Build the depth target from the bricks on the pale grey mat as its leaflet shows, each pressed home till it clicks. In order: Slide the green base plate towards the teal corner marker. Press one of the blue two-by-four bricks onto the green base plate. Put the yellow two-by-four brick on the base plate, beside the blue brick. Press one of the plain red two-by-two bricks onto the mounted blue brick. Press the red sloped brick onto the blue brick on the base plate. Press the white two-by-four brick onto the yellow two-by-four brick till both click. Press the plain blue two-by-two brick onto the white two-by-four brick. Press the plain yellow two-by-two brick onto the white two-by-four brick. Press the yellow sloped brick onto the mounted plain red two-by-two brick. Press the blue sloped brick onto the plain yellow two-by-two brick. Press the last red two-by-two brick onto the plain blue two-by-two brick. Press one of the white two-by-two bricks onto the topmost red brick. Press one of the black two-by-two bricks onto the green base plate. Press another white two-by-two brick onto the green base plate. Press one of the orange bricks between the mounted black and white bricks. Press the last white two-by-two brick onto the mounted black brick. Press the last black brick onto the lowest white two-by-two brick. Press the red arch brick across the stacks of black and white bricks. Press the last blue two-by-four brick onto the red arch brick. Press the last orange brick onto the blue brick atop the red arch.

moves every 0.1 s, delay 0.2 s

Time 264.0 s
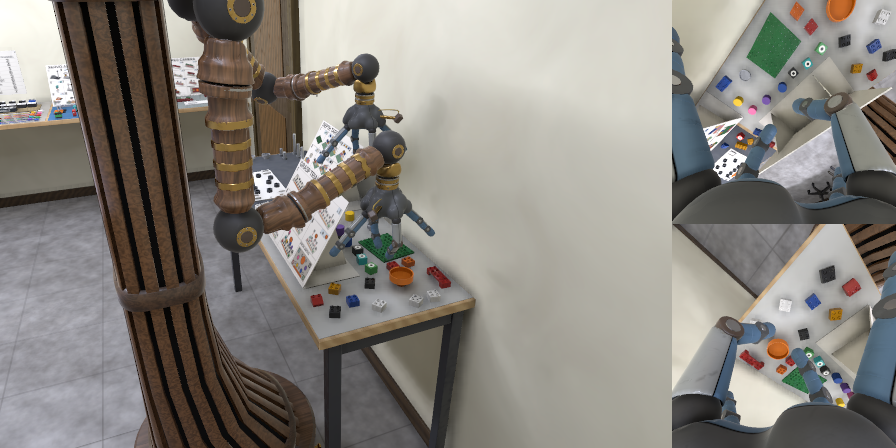C527 R533665545500600500462500593041t500470679i646500657m500530679r354500657e447625495 L523633630500600500538500408041t500530679i646500657m500470679r354500657e439589686

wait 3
R500500500
R500500501500499500500
R501499502501498500500
R502499503501498500500
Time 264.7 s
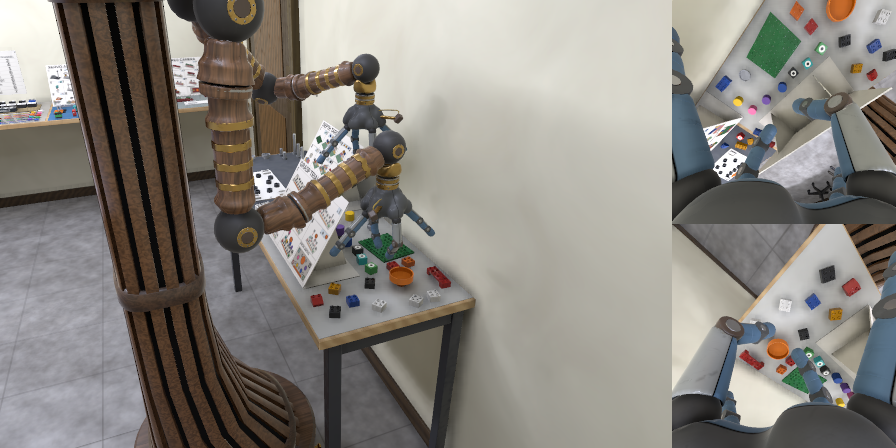C527 R533666545500600500461500592041t500470679i646500657m500530679r354500657e447625495 L523633630500600500538500407041t500530679i646500657m500470679r354500657e439589686

R502500504501498500500
R503500505501497500500e504500508
R504499505501497500500e505500509
R505499505501497500500e507500507
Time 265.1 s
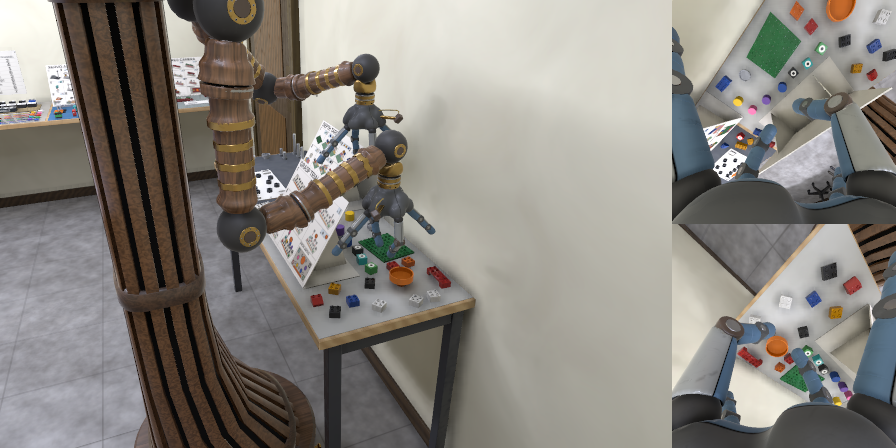C527 R535665547500600501458499591041t500470679i646500657m500530679r354500657e448625497 L523633630500600500538500407041t500530679i646500657m500470679r354500657e439588686

R506499506502495500500e509500507
R508498506502495500500e509500507
R508498506502495500500e510500507
R509498505501495500500e511500507
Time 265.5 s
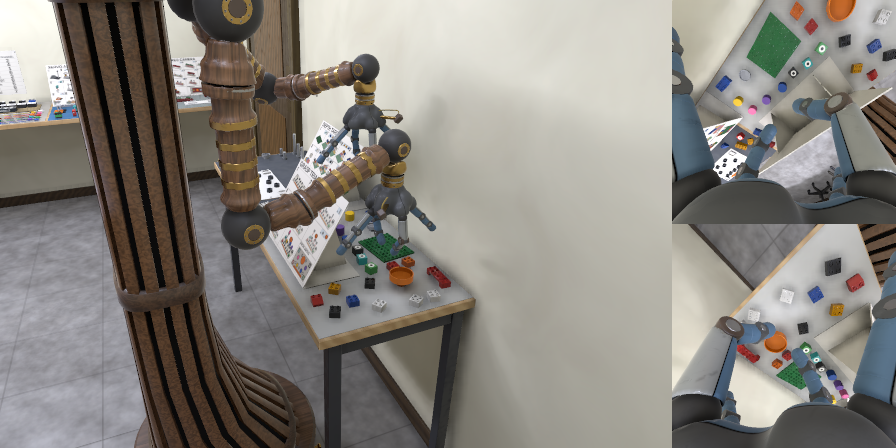C527 R538665550499600503453497588041t500470679i646500657m500530679r354500657e451625500 L523633630500600500538500407041t500530679i646500657m500470679r354500657e439588686

R510498504501495500500
R510498503501494499500
R511498503501494499500
R512498502501494499500
